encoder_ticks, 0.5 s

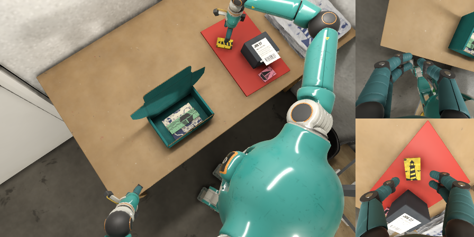R joints 59 91 -47 85 -85 82 -104, 466 -515 97, 1 0 -100, 41 -91 0, 62, tips 0 -41 146, 12 39 147, -12 38 147. L joints 96 103 -83 134 -81 58 -41, 382 270 150, 18 -25 -95, -6 -97 24, 10, tips 0 14 145, 12 -13 147, -12 -12 147. Torso joints 448. Base. Camera 271 154 1112, 14 -21 -97, -82 -57 0
2718,3083,1511,3021,1077,2981,870,62,0,-41,146,12,39,147,-12,38,147,3146,3217,1108,3571,1129,2710,1586,10,0,14,145,12,-13,147,-12,-12,147,448,0,0,2048

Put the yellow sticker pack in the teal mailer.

2708,3075,1506,3020,1067,2964,871,65,0,-42,146,12,41,147,-12,40,147,3146,3217,1108,3571,1129,2710,1586,10,0,14,146,12,-14,147,-12,-13,147,448,0,0,2048
